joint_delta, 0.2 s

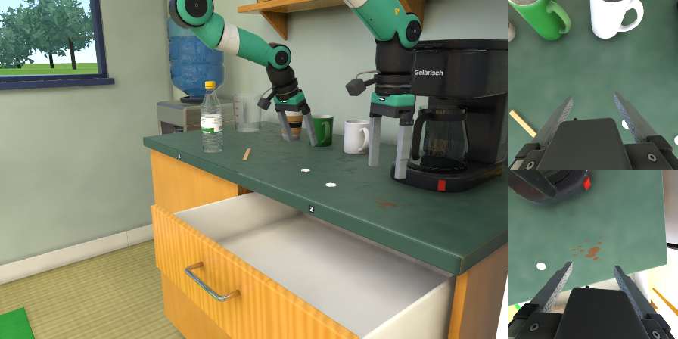R joints -15 42 13 0 -55 15, 385 -97 82, 0 0 -100, 0 -100 0, 80. L joints 9 6 66 -7 -49 21, 360 277 64, 36 15 -92, 44 -90 2, 80. Torso joints 597. Base. Camera -48 -734 286, 25 93 -28, 97 -26 -1

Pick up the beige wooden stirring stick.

R500501498499502501500 L546388603413479736500 B500500500
